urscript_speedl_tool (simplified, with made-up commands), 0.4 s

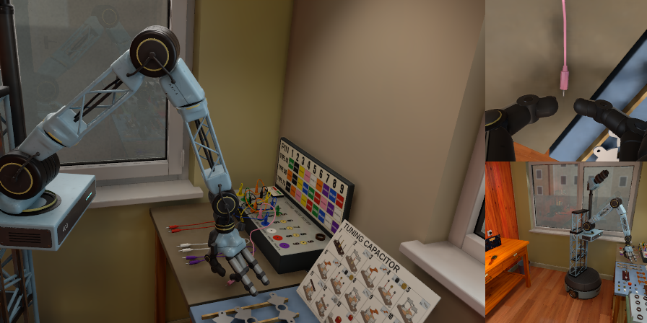R 18 830 1148, 11 99 2, 81 -8 -58, 19, tips 0 -23 158, 30 125 157, 0 20 160, -30 123 159. Base. Camera 1631, 3 35 94, 100 -8 0

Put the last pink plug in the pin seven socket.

speedl(in_tool([0.071, -0.004, 0.055, -0.18, -0.17, 0.00]), a=5)
rq_move(224)
set_thumb([0.000, 0.000, 0.000])
set_index([0.000, 0.000, 0.000])
set_middle([0.000, -0.003, 0.000])
set_ring([0.000, 0.000, 0.000])
set_base([0.000, 0.000, 0.000])
